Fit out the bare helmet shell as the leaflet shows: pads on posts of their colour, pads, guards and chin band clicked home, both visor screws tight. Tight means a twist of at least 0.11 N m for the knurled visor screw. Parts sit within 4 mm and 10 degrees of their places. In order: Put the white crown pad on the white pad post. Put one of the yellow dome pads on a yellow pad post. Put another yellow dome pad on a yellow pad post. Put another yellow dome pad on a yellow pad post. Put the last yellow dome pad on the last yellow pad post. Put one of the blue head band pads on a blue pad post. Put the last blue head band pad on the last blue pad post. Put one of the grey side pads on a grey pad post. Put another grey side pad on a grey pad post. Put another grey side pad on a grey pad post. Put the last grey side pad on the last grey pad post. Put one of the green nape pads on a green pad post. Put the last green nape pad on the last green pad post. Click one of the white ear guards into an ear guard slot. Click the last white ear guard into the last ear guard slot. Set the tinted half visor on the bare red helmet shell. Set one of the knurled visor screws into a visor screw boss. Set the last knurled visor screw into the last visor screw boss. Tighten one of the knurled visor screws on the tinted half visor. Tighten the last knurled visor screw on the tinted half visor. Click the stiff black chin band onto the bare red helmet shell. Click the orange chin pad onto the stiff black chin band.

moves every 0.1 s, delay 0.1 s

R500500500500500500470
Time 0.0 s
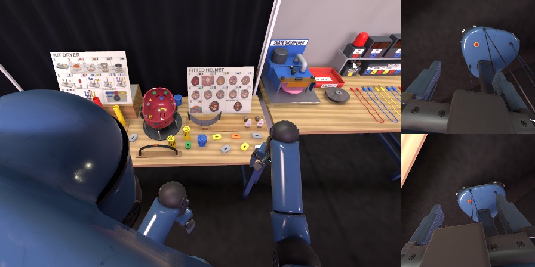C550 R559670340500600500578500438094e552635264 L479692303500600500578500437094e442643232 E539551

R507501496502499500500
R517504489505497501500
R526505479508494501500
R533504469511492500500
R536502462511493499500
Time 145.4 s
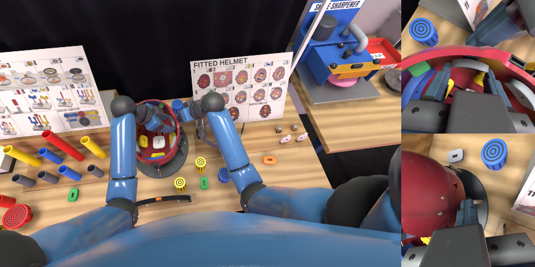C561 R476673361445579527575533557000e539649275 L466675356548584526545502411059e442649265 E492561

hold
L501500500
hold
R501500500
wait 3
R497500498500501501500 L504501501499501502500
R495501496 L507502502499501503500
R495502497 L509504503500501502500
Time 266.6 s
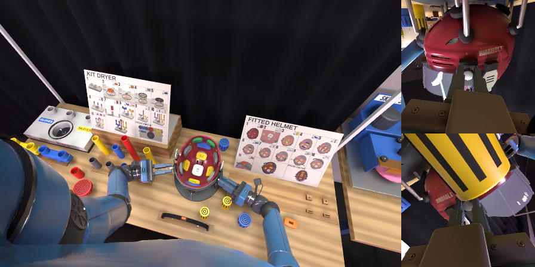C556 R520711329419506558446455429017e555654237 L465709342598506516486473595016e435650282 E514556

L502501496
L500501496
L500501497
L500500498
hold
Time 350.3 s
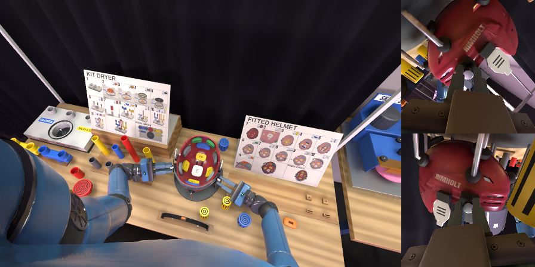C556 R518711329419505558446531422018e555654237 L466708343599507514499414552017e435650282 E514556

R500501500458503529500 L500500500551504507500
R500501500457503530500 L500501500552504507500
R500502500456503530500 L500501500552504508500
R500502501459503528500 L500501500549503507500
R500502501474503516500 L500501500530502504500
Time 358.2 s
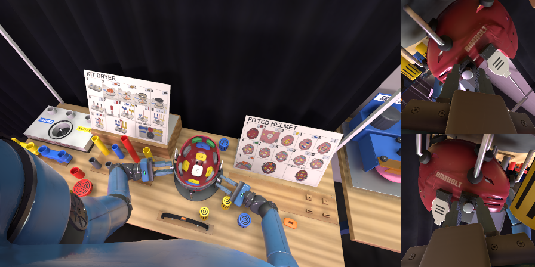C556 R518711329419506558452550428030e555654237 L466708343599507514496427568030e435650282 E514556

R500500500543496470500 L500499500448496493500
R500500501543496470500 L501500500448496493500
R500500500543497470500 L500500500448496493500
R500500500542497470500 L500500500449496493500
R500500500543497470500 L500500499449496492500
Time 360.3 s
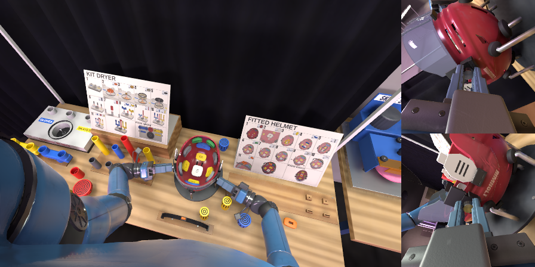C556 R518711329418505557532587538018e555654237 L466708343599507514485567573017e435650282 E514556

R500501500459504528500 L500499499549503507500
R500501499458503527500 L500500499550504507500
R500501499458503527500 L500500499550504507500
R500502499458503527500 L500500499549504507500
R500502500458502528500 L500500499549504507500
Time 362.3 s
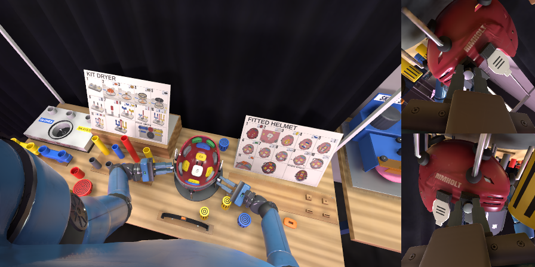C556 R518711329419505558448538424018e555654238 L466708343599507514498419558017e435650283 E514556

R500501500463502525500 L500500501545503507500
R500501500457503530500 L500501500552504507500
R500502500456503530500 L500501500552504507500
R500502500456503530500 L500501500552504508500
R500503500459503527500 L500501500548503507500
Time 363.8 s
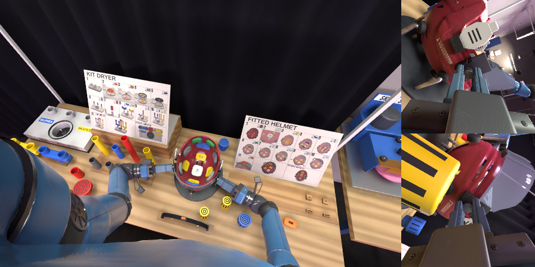C556 R518711329418505558459426447018e555654238 L466708343599507514514418444017e435649283 E514556

hold
hold
R500500500503500497500 L500499500496500500500
R500499500518499487500 L500499500479499497500
R500498500534497477500 L500499501460497494500
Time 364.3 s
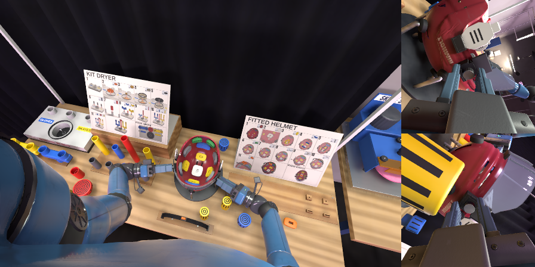C556 R518712329419506558455431444031e555654237 L466708343599507514513414450030e435649283 E514556

R499498500540497472500 L499499501452496493500
R500499500541497471500 L499499501450496493500
R500500500541497471500 L500499500450496493500
R500500500541497471500 L500500499451497493500
R500500500541497471500 L500500499450497493500
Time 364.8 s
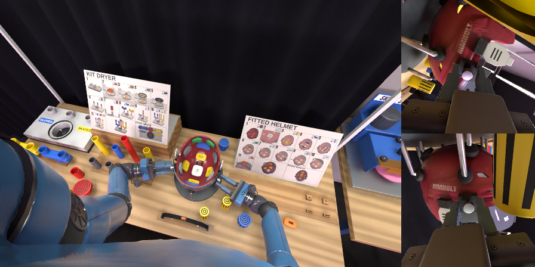C556 R518711329419506558444517419031e555654237 L466708343599507514501408539030e435649283 E514556

R500500500539497473500 L500499500453496494500
R500499500524498483500 L500500500471498496500
hold
L500500500499500500500
hold
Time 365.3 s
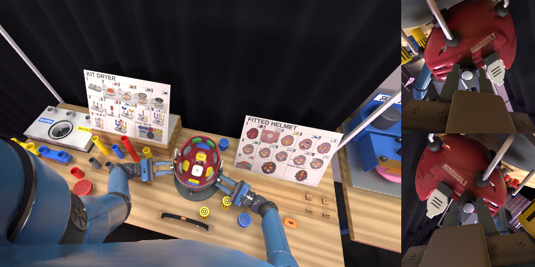C556 R518711329419506558460566436031e555654237 L466708343599507514493442581030e435649283 E514556

hold
R500500500500500500470 L500499500500500500470
hold
hold
hold
hold
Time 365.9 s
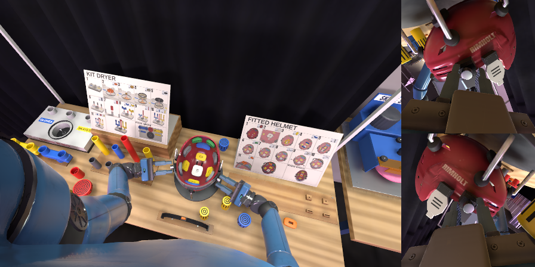C556 R518711329419506558460566436031e555654237 L466708343599508514493442581026e435649283 E514556

hold
R500500500497500502500 L500500500504500500500
R500500500482501513500 L500500500522501503500
R500500500466503525500 L500500501542503506500
R500501500458503529500 L500500501551504507500
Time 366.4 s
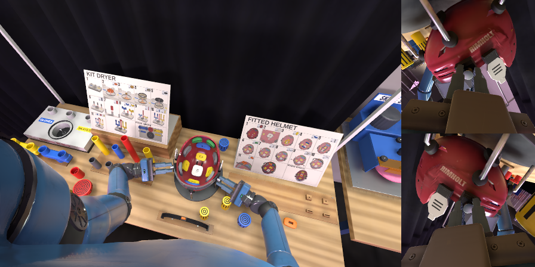C556 R518711329419505558454554430018e555654237 L466708343599507514495430572017e435649283 E514556

R500501500456503530500 L500500500552504508500
R500501500456503530500 L500500500552504508500
R500502500459503528500 L500500500549504507500
R500502501475502518500 L500501500531502504500
R500502501491501506500 L500501500511501502500
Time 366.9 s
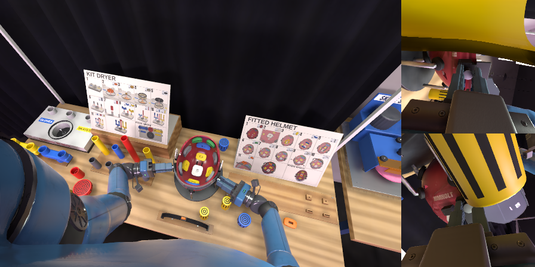C556 R518711329418505557445461426018e555654238 L466708343599507514509402483017e435649284 E514556

hold
hold
R500501500481502512500 L500500500522501503500
R500501500462504525500 L500500500544503506500
R500501500456504530500 L500500500552504508500
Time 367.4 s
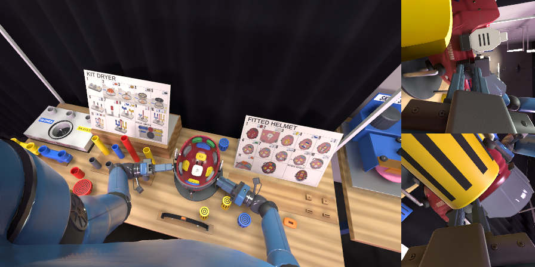C556 R518711329418505557451441436018e555654238 L466708344599507514512409461017e435649283 E514556

R500501500456504530500 L500500500553504508500
R500501501456504530500 L500500499553504508500
R500501502458504528500 L500500500550504507500
R500501501473502517500 L500500500531502504500
L500500500511501501500
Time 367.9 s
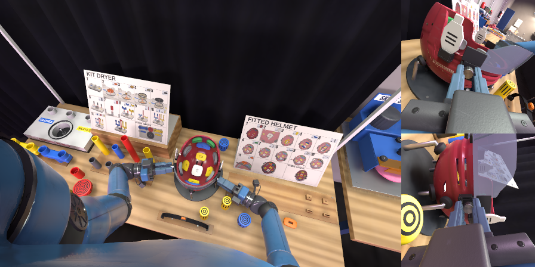C556 R518711329419505558499400507018e555654238 L466708343599508514515483403018e435649283 E514556

hold
hold
L501500500501500500513
hold
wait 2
R500501501499500499500
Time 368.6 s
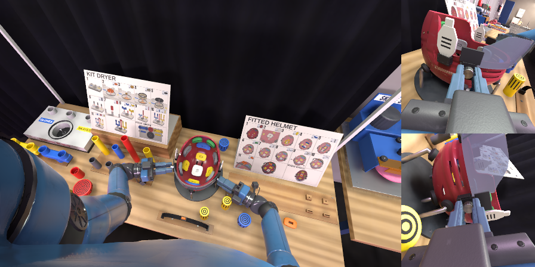C556 R518711329418505558505401515018e555654238 L466708343599507514514493401017e435649283 E514556

hold
L500500500496500500500
L499499500478498497500
L499499501458497494500
L500500501450496493500
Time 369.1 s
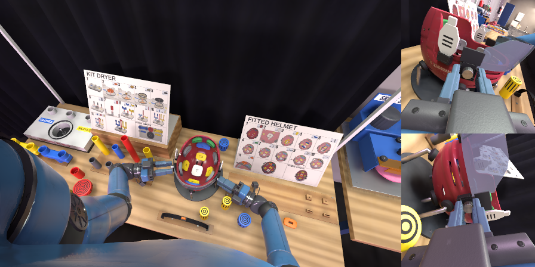C556 R518711329418505558505401515018e555654238 L466708343599507514515478404030e435650283 E514556

L501500500449496493500
L501499500448496493500
L500499501448496493500
L500500501448496492500
L500500500448496492500
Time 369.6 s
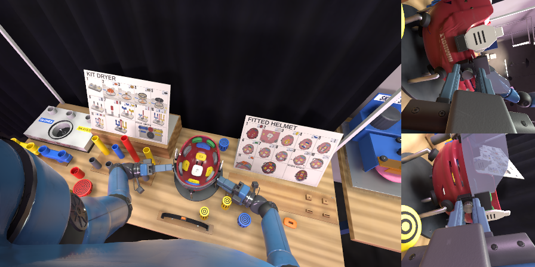C556 R518711329418505558505401515018e555654238 L466708343599508514512407466030e436650282 E514556

L500500500448496493500
L500500500448496493500
L500500500448496492500
L500500500448496492500
L500500501449496493500
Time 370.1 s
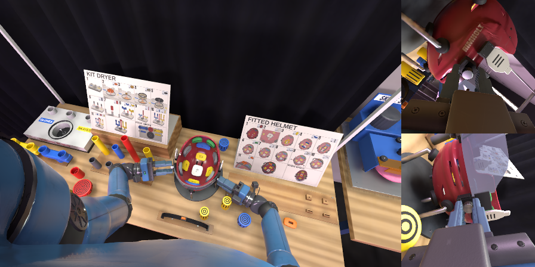C556 R518711329418505558505401515018e555654238 L466708343599507514497421561030e435650282 E514556

L500500501448496493500
L500500500448496492500
L500500500448496492500
L500500500448496493500
L500500500448497493500
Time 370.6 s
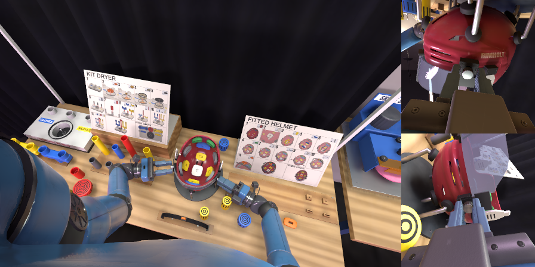C556 R518711329418505558505401515018e555654238 L466708343599507514485509598030e435650283 E514556

L500500500448496493500
L500500501452496493500
L500500501470498495500
hold
L500500500
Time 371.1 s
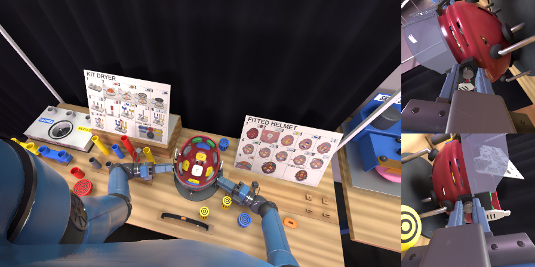C556 R518711329418505558505401515018e555654238 L466708344599507514486581557030e435649283 E514556

hold
L500500500500500501470
hold
hold
hold
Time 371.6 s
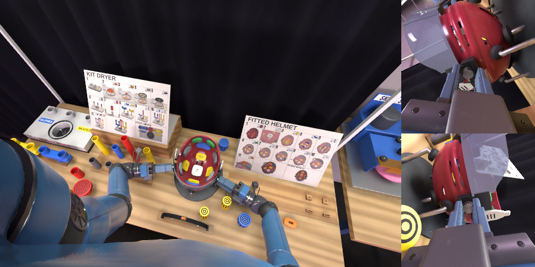C556 R518711329418505558505401515018e555654238 L466708343599508514486582556022e435650283 E514556

hold
hold
L500500500504500500500
L500500500521501502500
L501500500540503505500
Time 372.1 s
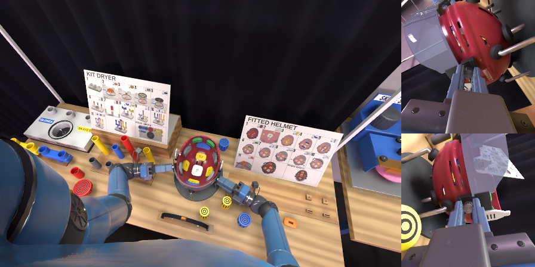C556 R518711329418505558504401515018e555654238 L466708343599507514485578561017e435650283 E514556

L501499500548504507500
L501500500550504507500
L501500500550504507500
L501500500550504507500
L501500499550504507500
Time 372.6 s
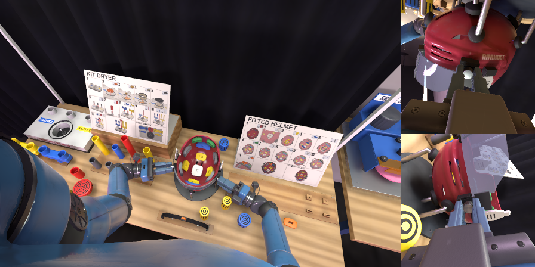C556 R518711329418505558505401515018e555654238 L466708343599507514486498599018e435650283 E514556

L501501499550504507500
L501501499551504507500
L501501499547503507500
L501500500529502504500
L501500500
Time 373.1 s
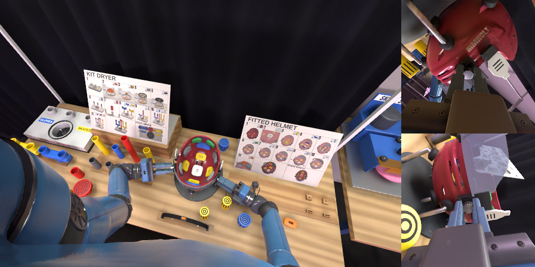C556 R518711329418505558504401515018e555654238 L466708343599507515497421561018e436650282 E514556

hold
L501500500501500500500
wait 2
L501500500523502503500
L500500500545503507500
L500500501552504508500
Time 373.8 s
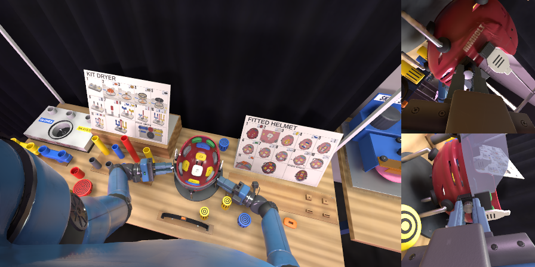C556 R518711329418505558504401515018e555654238 L466708343599507514500411546017e435650283 E514556

L501500501553504508500
L501501500553504507500
L501501500549504507500
L501501501531502505500
L500501501511501502500
